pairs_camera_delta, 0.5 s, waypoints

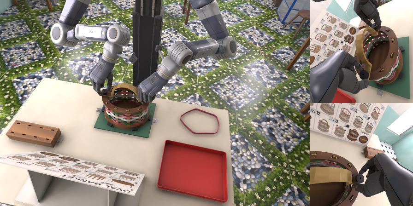R -211 -51 877, -7 63 77, -65 56 -51, 12, tips 15 28 124, 15 66 126, 7 43 74, -10 40 66, -21 39 59. L -30 -18 868, -7 63 77, 87 -34 35, 12, tips 15 -28 125, 15 -66 125, 7 -44 73, -10 -40 66, -21 -39 59. Base. Camera 813, 7 -63 -77

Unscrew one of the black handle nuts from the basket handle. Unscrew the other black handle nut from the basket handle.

R: position x=-1 y=+0 z=+0 rotation rx=+2.3 ry=-22.7 rz=-27.3 grip=-12 thumb thumb_x=+1 thumb_y=+15 thumb_z=-5 index index_x=+2 index_y=-13 index_z=-4 middle middle_x=+0 middle_y=+0 middle_z=-4 ring ring_x=+0 ring_y=+0 ring_z=-4 little little_x=+1 little_y=+1 little_z=-4 | L: position x=-2 y=-2 z=+0 rotation rx=+2.4 ry=-22.5 rz=-26.9 grip=-12 thumb thumb_x=+1 thumb_y=-17 thumb_z=-5 index index_x=+2 index_y=+14 index_z=-4 middle middle_x=+0 middle_y=+0 middle_z=-5 ring ring_x=+0 ring_y=-1 ring_z=-4 little little_x=+1 little_y=-1 little_z=-4 | base forward=+0 left=+0 turn_left=+0.0
